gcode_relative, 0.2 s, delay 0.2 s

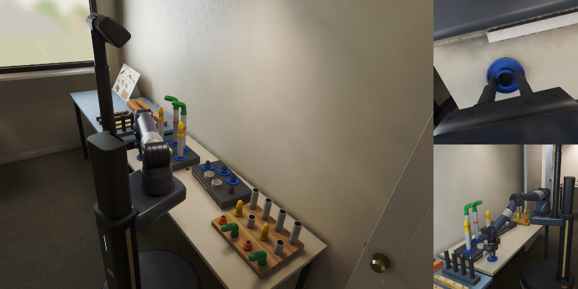R 395 554 20, 5 -2 -100, -16 -99 1, 42. Base. Camera -616 -822 1085, 70 52 -49, 63 -77 8

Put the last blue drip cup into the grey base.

G91 G1 X-11.8 Y-41.7 Z14.0 A-0.2 B0.0 C-0.7 S33.7
